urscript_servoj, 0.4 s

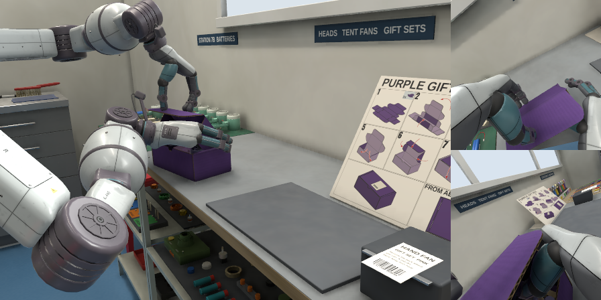R joints 67 33 -60 120 -22 -93 143, 760 -80 92, 83 31 -46, 39 -92 8, 82, tips 17 9 153, 30 112 155, 6 112 154. L joints 118 34 -82 111 65 -94 84, 710 28 190, -19 -3 -98, -97 -17 19, 61, tips 21 -17 153, 30 -99 155, 6 -98 155. Torso joints 390. Base. Camera 283 -1086 368, 44 86 -26, 88 -47 -6
servoj([1.1779, 0.5692, -1.0474, 2.0991, -0.3800, -1.6314, 2.4955]) # right
rq_move(79) # right
set_thumb([0.017, 0.009, 0.153]) # right
set_index([0.030, 0.112, 0.155]) # right
set_middle([0.006, 0.112, 0.154]) # right
servoj([2.0656, 0.6017, -1.4386, 1.9290, 1.1278, -1.6458, 1.4590]) # left
rq_move(125) # left
set_thumb([0.021, -0.017, 0.153]) # left
set_index([0.030, -0.099, 0.155]) # left
set_middle([0.006, -0.098, 0.155]) # left
set_torso([0.390])
set_base([0.000, 0.000, 0.0000])

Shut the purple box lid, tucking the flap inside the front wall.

servoj([1.1886, 0.5574, -1.0590, 2.1100, -0.3672, -1.6768, 2.4793]) # right
rq_move(0) # right
set_thumb([0.010, -0.018, 0.147]) # right
set_index([0.030, 0.126, 0.155]) # right
set_middle([0.006, 0.125, 0.154]) # right
servoj([2.0721, 0.5990, -1.4338, 1.9133, 1.1326, -1.6459, 1.4385]) # left
rq_move(126) # left
set_thumb([0.021, -0.018, 0.154]) # left
set_index([0.030, -0.099, 0.154]) # left
set_middle([0.006, -0.097, 0.154]) # left
set_base([0.000, 0.000, 0.0006])
